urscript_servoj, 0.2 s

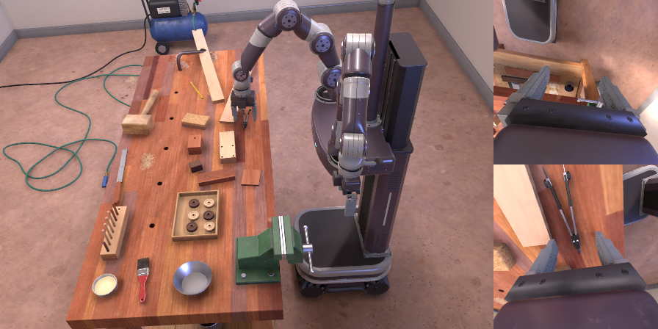R joints -5 19 17 109 1 35 -77, 417 -154 628, 0 1 -100, -99 15 0, 72. L joints 80 -9 10 133 0 47 -80, 102 416 723, 0 -1 -100, 0 100 -1, 94. Torso joints 640. Camera 339 1318 1752, 5 -72 -69, -100 1 -8
servoj([-0.0891, 0.3311, 0.2986, 1.8987, 0.0167, 0.6090, -1.3437]) # right
rq_move(60) # right
servoj([1.3893, -0.1556, 0.1798, 2.3137, 0.0004, 0.8123, -1.3896]) # left
rq_move(0) # left
set_torso([0.640])

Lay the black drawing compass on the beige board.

servoj([-0.0913, 0.3372, 0.2994, 1.8941, 0.0159, 0.6074, -1.3408]) # right
rq_move(76) # right
